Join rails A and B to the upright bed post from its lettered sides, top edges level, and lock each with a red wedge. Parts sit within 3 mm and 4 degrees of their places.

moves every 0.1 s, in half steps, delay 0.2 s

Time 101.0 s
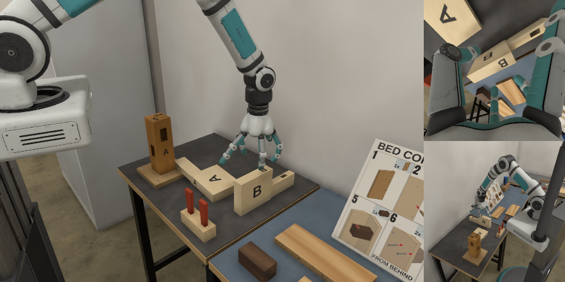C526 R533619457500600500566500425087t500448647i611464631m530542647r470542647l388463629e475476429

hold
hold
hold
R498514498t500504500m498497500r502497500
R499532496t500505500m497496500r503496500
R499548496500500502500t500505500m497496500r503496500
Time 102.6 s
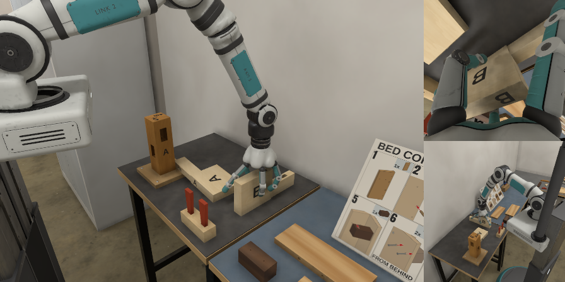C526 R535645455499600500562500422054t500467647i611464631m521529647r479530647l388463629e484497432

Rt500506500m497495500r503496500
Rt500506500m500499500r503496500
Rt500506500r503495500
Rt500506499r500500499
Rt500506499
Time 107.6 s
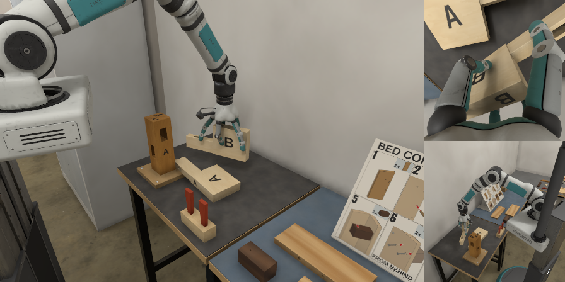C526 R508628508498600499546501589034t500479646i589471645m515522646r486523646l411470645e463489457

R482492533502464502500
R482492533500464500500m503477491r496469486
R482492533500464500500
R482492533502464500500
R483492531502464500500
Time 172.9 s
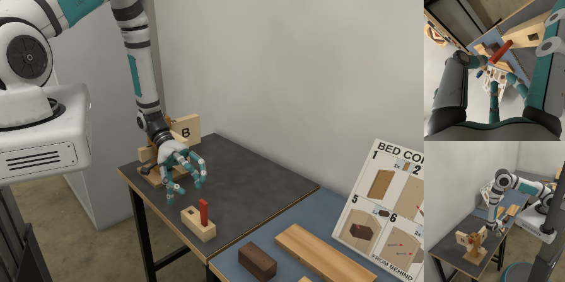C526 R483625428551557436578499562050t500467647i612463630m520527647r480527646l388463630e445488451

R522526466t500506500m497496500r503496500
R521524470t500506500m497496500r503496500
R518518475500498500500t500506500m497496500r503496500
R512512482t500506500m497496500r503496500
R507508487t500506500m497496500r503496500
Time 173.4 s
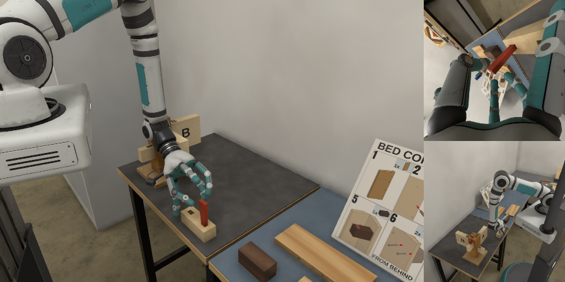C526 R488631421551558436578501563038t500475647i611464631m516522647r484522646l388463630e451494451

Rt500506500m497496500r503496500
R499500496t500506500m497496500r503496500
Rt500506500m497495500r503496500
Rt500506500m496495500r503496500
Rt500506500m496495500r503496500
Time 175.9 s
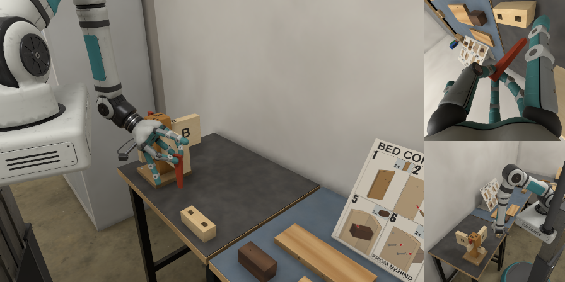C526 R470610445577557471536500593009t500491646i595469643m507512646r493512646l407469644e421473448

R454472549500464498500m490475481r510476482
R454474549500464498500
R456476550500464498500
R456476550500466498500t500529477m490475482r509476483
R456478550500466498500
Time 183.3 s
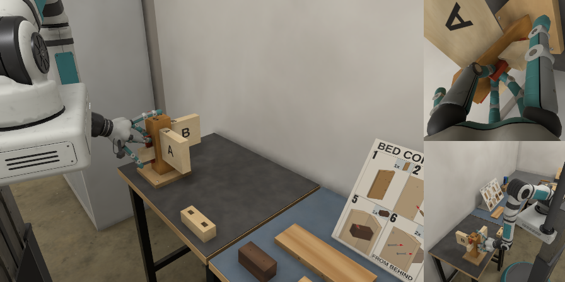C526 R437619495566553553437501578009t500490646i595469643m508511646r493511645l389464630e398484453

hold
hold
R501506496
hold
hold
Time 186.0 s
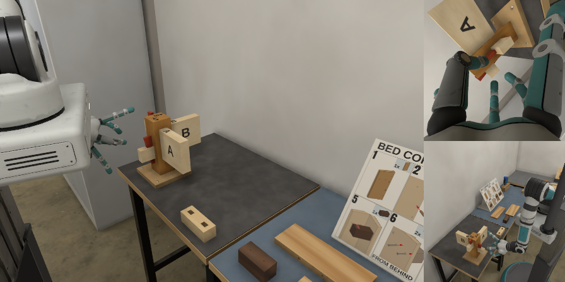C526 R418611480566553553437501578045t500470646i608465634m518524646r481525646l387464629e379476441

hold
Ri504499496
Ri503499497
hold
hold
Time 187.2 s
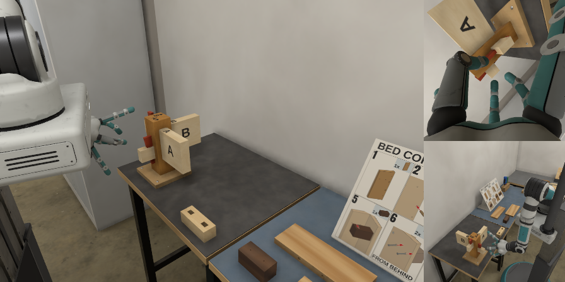C526 R418611480566553553437501578045t500470646i613464629m518524646r482525646l387464629e379476441

done
